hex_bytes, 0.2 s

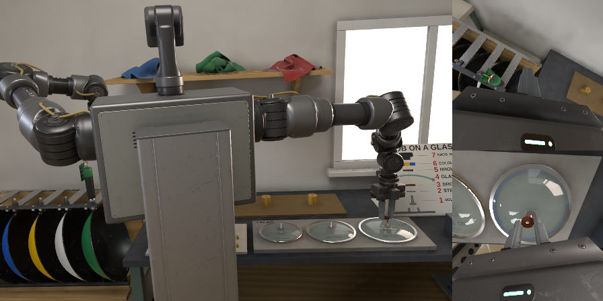R 555 616 1279, -1 100 -1, 98 1 22, 25. L -473 329 1420, -18 71 68, 97 0 25, 0. Base. Camera 1497, -1 26 97, 100 5 0

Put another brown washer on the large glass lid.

7F3819801800800800CF2800800800800800800FF0800800800
